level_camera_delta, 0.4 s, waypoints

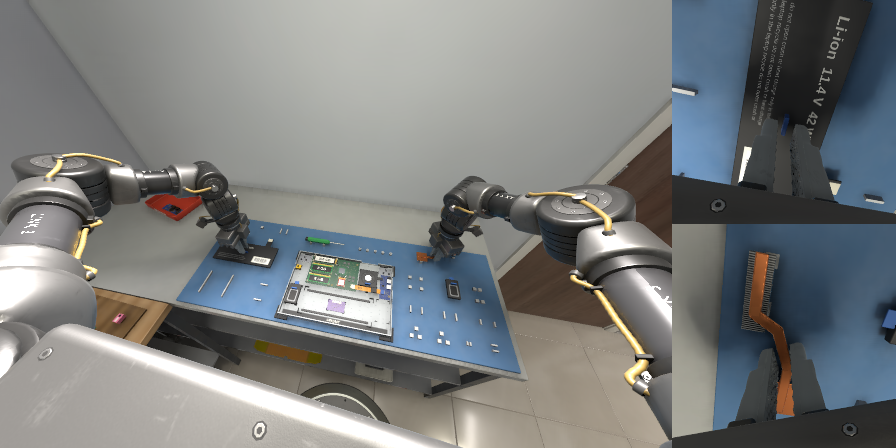R 348 655 442, 0 100 0, 23 0 -97, 13. L -324 635 462, 0 100 0, 20 0 98, 13. Base. Head 14 48. Camera 692, 0 74 67, 100 0 0

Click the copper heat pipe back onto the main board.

R500500500500500500487 L500500500 E499500
